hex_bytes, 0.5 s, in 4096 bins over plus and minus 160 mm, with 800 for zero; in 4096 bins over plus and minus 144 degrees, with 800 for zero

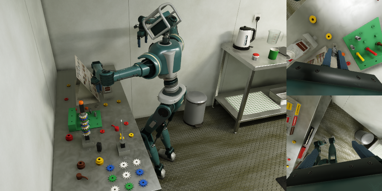R -7 804 2019, 0 100 0, 49 0 87, 110. L -339 995 1560, 0 100 0, -53 0 -85, 18. Base. Camera 1157, 0 56 83, 100 0 0

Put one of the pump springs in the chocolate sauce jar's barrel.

80080080080080080000065E2C7673800800800EA5800800800
